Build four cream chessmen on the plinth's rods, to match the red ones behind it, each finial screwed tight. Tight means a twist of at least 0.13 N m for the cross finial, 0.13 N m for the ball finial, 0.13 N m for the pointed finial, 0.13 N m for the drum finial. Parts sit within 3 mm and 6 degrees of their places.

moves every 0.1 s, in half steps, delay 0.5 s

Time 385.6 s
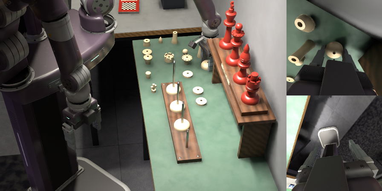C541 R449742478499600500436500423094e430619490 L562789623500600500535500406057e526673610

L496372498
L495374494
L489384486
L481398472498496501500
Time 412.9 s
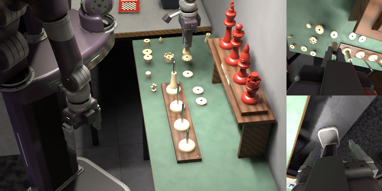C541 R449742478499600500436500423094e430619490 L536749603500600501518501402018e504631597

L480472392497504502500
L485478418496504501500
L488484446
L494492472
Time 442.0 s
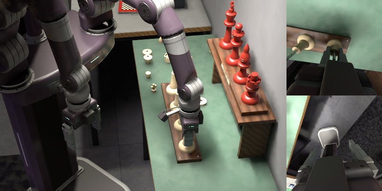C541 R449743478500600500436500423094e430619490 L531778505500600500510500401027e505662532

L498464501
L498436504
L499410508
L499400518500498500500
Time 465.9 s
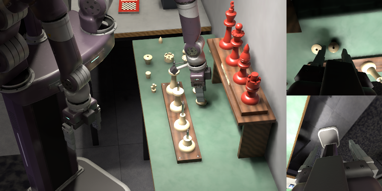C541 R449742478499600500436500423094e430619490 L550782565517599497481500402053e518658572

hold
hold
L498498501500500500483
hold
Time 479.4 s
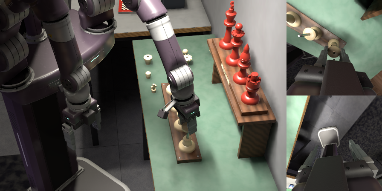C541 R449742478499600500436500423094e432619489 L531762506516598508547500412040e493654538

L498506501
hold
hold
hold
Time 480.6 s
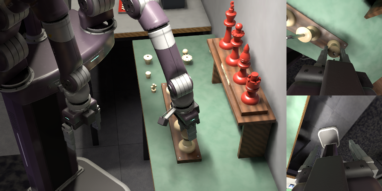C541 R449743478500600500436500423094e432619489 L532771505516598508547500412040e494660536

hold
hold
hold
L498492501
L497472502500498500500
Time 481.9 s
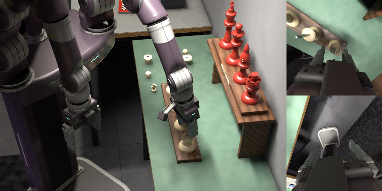C541 R449743478499600500436500423094e432619489 L531762507516598508548499412057e492654539

L461510623495520514500
L461518629496518511500
Re498500501 L460520627497514510500e505486559
Re497500502 L459522630499508506500e517484555
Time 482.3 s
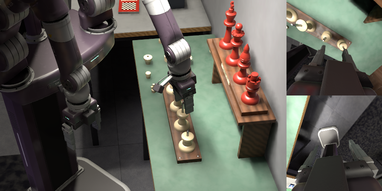C541 R449743478499600500436500423094e432619489 L527748520511599506541501409057e488639550

L461522629e518490557
Re502498499 L462520628503496500500e513498563
L464520627503490500500
L463520622503486500500
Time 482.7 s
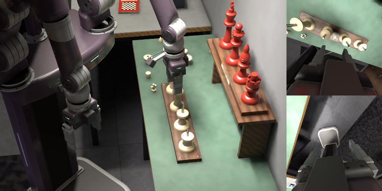C541 R449742478499600500436500423094e432619489 L520749546503600501527500404057e487633565

L463518619504484499500
L464518614504482499500
L466520613504482502500
L465524618504484502500
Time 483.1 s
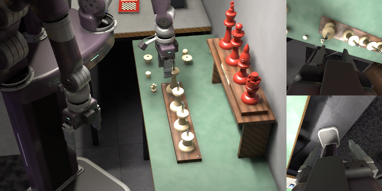C541 R449742478499600500436500423094e432619489 L513754573500600499525499403057e490631578

L463530619503488500500
L466542613503494500500
L467554601
L475556565
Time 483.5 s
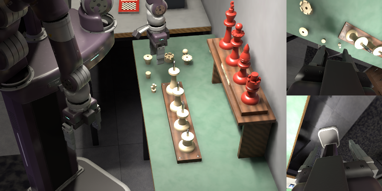C541 R449742478499600500436500423094e432619489 L506758598501600498536498407057e490633594

L484548532
L493526511504498499500
hold
hold
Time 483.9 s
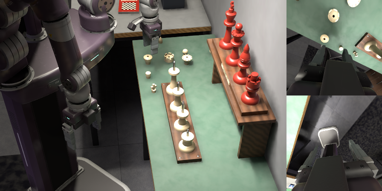C541 R449742478499600500436500423094e432619489 L501765622501600498543498410057e488640613

L497500500
hold
L499502498
L501514494e506514498
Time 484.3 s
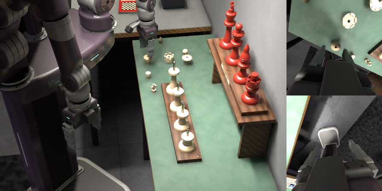C541 R449742479499600500436500423094e431619489 L498775632500600499544499410057e488649622

Re498502501 L503530490e505532494
Re502500499 L503538490e504540492
Re505498496 L502538493500500500500e502540493
L499528496e500530497
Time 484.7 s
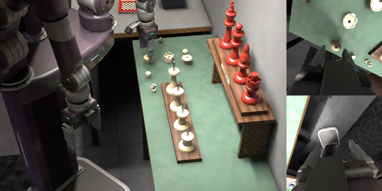C541 R449742478499600500436500423094e432619489 L497775632500600500544500410057e488649622

Re500500500 L499516498e496518495
Le498508497
L499500498
hold
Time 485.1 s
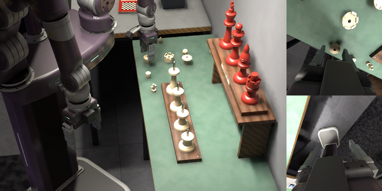C541 R449742478500600500436500423094e431619489 L498781630500600500544500410057e489655621

L500498500500500500474
hold
L497500500
hold
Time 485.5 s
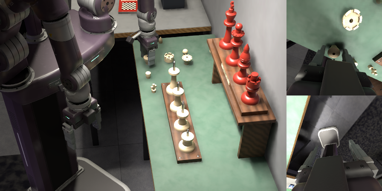C541 R449742478500600500436500423094e431619489 L498786630500600500544500410057e489660620

hold
L497500500500500500494
hold
hold
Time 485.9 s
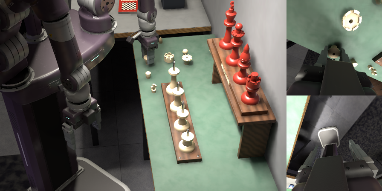C541 R449742478499600500436500423094e432619489 L498786630500600500544500410037e489660620

L501476494500502500500
L503448488500504500500
L514422469500508500500
L525406448500510500500
L535406427498512501500
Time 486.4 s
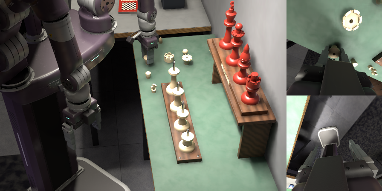C541 R449742478499600500436500423094e432619489 L498786630500600500544500410037e489660620

Re498500501 L541410413498516501500e498424426
Re497500502 L545420404497520500500e511428433
Re497500502 L548426399496524501500e514434436
Re497500502 L548432399496524501500e508444438
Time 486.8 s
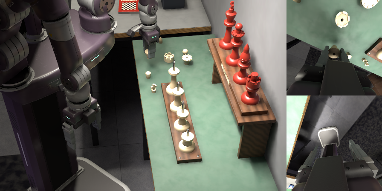C541 R449742479499600500436500423094e432619489 L501773625500600501541500409037e488650615

L549434396496522501500
L546446399494520499500
L541460410496516498500
L531484436497512500500
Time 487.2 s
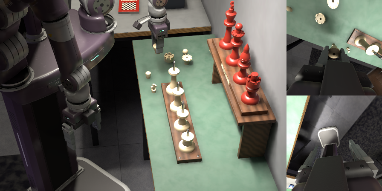C541 R449743478499600500436500423094e431619489 L509755607500600502529502404037e488633599

L517508464497510500500
L508510484
hold
hold
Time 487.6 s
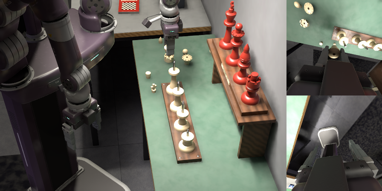C541 R449743478499600500436500423094e431619489 L519742586500600501513501401037e487623586

hold
hold
L498500501
L498498504
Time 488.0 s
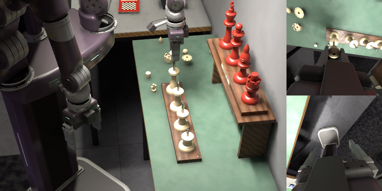C541 R449743478499600500436500423094e431619489 L523743579500600500508500400037e489624581

L496494505
L498498504
L497506502
L497510500
L498508501
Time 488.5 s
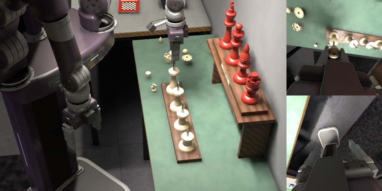C541 R449743478499600500436500423094e431619489 L523743579500600500508500400037e489624581

L500508500
L500508500
L497508500
L496508501
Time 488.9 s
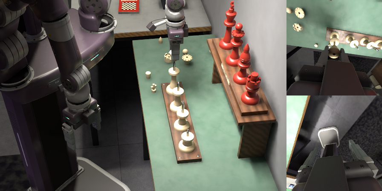C541 R449742478499600500436500423094e431619489 L523743579500600500508500400037e490624582

hold
hold
L498500501
hold
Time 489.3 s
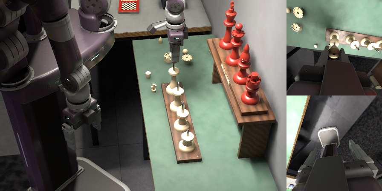C541 R449742478499600500436500423094e431619489 L523745579500600500508500400037e491626582

L498502501
L498512501
L498524501
L498528501
L498526501
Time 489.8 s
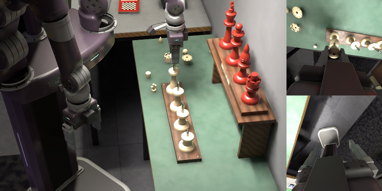C541 R449743478499600500436500423094e431619489 L523747579500600500508500400037e492626582

L498520501
L498514501
hold
hold
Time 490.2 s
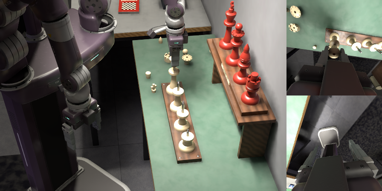C541 R449743478499600500436500423094e431619489 L523751579500600500508500400037e494628581

hold
L497498502500500500516
hold
L497498500
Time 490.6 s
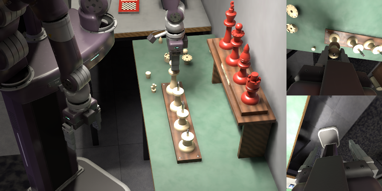C541 R449743478499600500436500423094e431619489 L523755579500600500508500400037e498632581

hold
L498486501
L500466503
L501450512500494500500
L504442525500488500500
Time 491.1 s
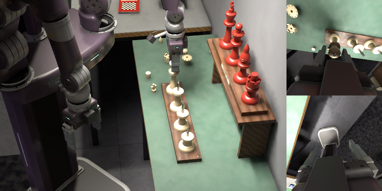C541 R449742478499600500436500423094e431619489 L523755580500600500508500400053e498632581

L510452543500482500500
L518472562500474500500
L524500577501466502500
L530528591501462502500
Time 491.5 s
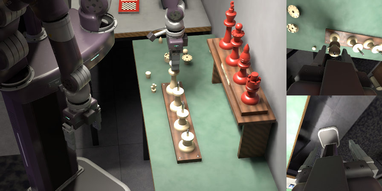C541 R449743478499600500436500423094e431619489 L523752580500600500508500400053e496630581

L530548598500460500505
L530556601502462499500
L527564598503464500509
L527570593503466500500
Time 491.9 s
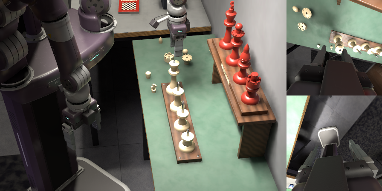C541 R449743478500600500436500423094e431619489 L526742588501600500521500402053e491624586

L524574583502472499500
L519580571503476498500
L514572550503484498500
L505556526503492498500
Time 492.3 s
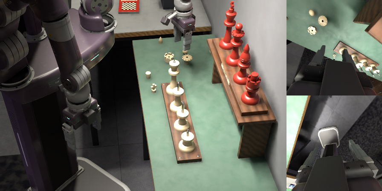C541 R449742478499600500436500423094e431619489 L533751608500600499548499412058e500633598

L500532510
L498514504
hold
L497498500
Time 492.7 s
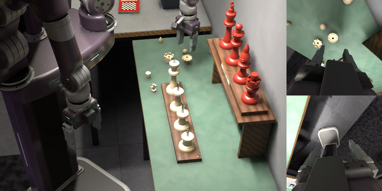C541 R449742479500600500436500423094e431619489 L539767626499600499566500425062e509649611

hold
L499506498
L499522496
L498534494
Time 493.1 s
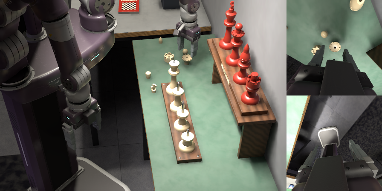C541 R449742478499600500436500423094e431619489 L540776629500600500568500427062e512656614

L498536494
L498530497
L497520500
L497510500
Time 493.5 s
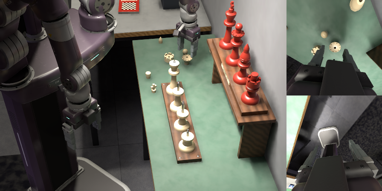C541 R449742478499600500436500423094e431619489 L540776629500600500568500427062e512657614

hold
hold
L497498500500498500476
hold
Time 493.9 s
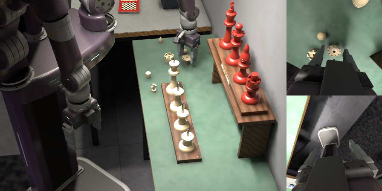C541 R449742478499600500436500423094e431619489 L540784628500600500568500427062e514663615

L499498498500500500500
hold
hold
L497498500500500500493
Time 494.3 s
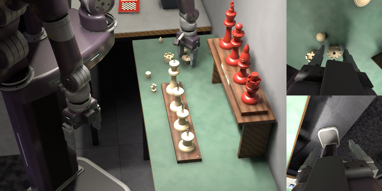C541 R449742478499600500436500423094e431619489 L540786628500600500568500427062e514664615

L497498500500500500504
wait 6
L497498500
hold
hold
L497474500
L498444497
L499412488500504500500
L499392476500506500500
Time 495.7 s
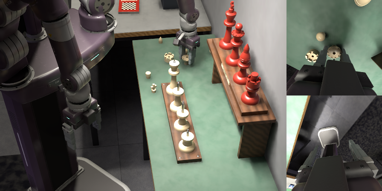C541 R449742478499600500436500423094e431619489 L540786628500600500569500427043e514664615

L501386459498508501500
L502396440498510501500
L504422421498514501500
L507444404498518501500
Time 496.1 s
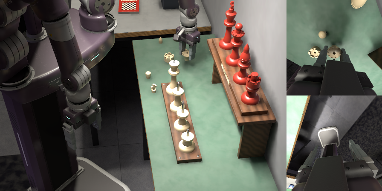C541 R449742479499600500436500423094e431619489 L540775627500600500568500427043e512655613

L503460389498524501500
L493466376498528501500
L481468371498530501500
L471470371496532501500
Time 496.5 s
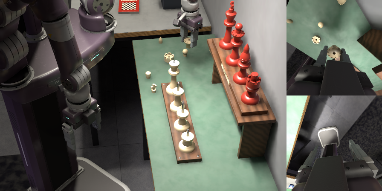C541 R449742478499600500436500423094e431619489 L540755618501600501563500423043e506641606

L459472372496532501500
L451474378496532501500
L449484385497534500500
L453498397498532501500
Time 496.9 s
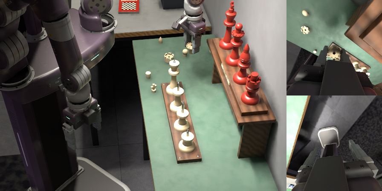C541 R449742478499600500436500423094e431619489 L540747594500600502548501413043e503632591

L466516427497522502500
L482526461497512502500
L493518485
hold
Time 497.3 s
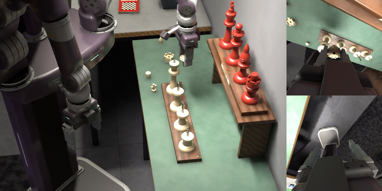C541 R449743478499600500436500423094e431619489 L530742565501600501523501403043e493625574

hold
hold
hold
L499502498
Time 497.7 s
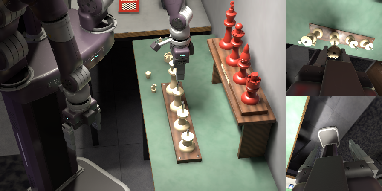C541 R449743478499600500436500423094e431619489 L525746554500600501513501401043e493627568

L497506500
L497508500
L498506501
L498506501
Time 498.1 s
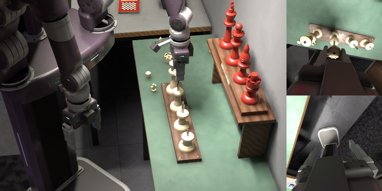C541 R449742478499600500436500423094e431619489 L525746554500600500512500401043e494628568

L498506501
L497508500
Re502500499 L497508500e498510501
L498508501
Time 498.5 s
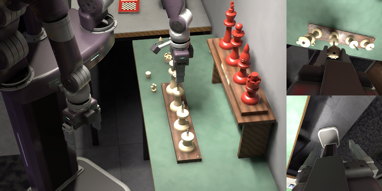C541 R449743478499600500436500423094e431619489 L525747554500600500512500401043e494629567

L497508502
L498510501
L498508501
L497504500
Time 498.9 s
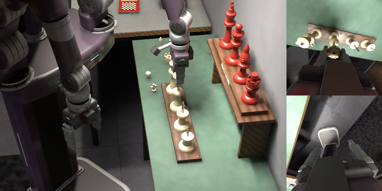C541 R449742478499600500436500423094e431619489 L525749554499600500512500401043e496630567

hold
hold
L497518500
L497536500
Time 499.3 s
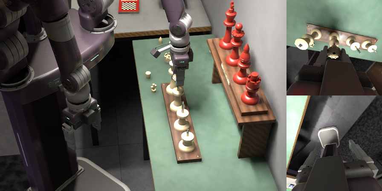C541 R449742478499600500436500423094e431619489 L525752554500600500512500401043e496632567

L497534500
L497522500
L497510500
hold
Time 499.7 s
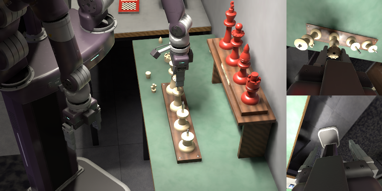C541 R449742478499600500436500423094e431619489 L525753554500600500512500401043e496632566

hold
hold
L498498501
hold
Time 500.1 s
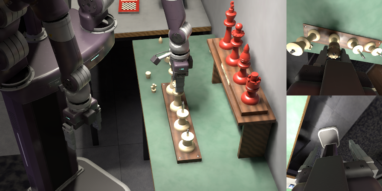C541 R449742478499600500436500423094e431619489 L525759554500600500512500401043e500637565

hold
hold
L497500500500500500516
hold
L497500500
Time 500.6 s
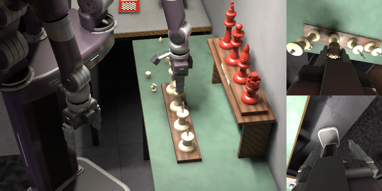C541 R449743478499600500436500423094e431619489 L525759554500600500512500401043e500637565

L497500500499500498500
L498490501
L498470501
L496446505500498500500
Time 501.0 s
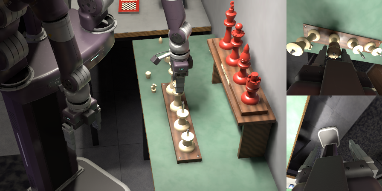C541 R449742478499600500436500423094e431619489 L525759554500600500512500401059e500637565

L497422515500496500500
L496414528500492500500
L497426542500490500500
L500450558500488500500
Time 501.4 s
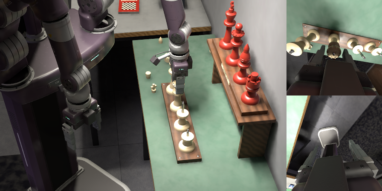C541 R449743478499600500436500423094e431619489 L525759554500600500512500401059e500637565

L501480580499486498500
L503506599500486497500
L504530610500486497500
L509542612501486494500
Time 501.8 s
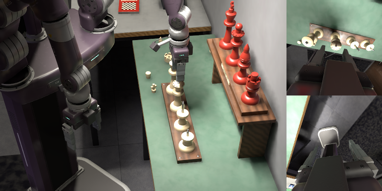C541 R449743478499600500436500423094e431619489 L525744557501600499516499401059e491626570

L521546615502486493500
L533546611502488493497
L544544610505494494500
L554540605505500494497
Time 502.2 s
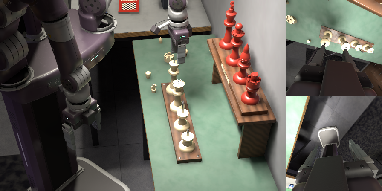C541 R449743478499600500436500423094e431619489 L526739573502600498525497403059e488622580

L563540601505504494500
L569538596507508492500
L574534592507512492500
L577532592507514492497
